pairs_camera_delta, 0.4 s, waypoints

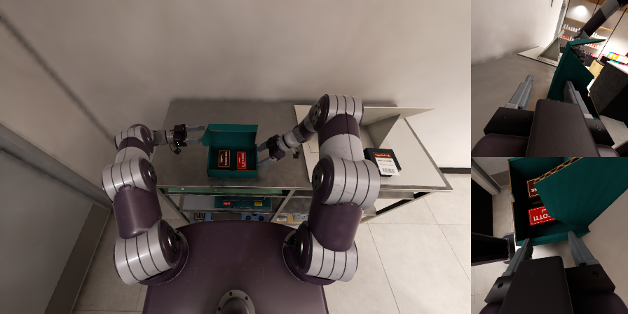R 112 -2 842, -65 40 65, 4 -83 56, 73. L -150 -108 834, 99 -12 10, 16 79 -59, 64. Base. Head 0 57. Camera 785, 0 -54 -84

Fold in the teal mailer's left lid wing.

R: position x=-1 y=+3 z=+4 rotation rx=+0.7 ry=-0.1 rz=-0.4 grip=+1 | L: position x=+51 y=+0 z=+0 rotation rx=-0.1 ry=+5.7 rz=+7.0 grip=-23 | base forward=+0 left=+0 turn_left=+0.0 | head pan=+0.6 tilt=-0.3
